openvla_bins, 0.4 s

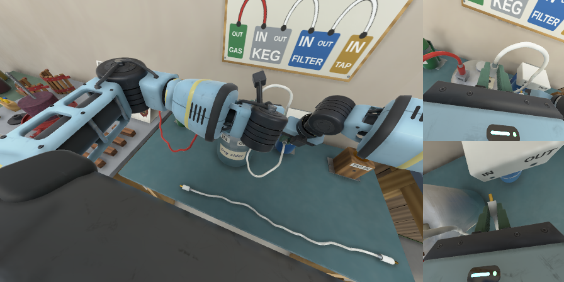R 280 -4 534, -1 27 96, 91 40 -10, 17. L 143 -118 453, 21 -45 87, 97 17 -15, 17. Base. Camera 603, 0 -64 -77

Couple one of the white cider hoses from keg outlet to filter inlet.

140 120 137 128 127 127 0 130 136 143 130 129 127 0 128 128 128
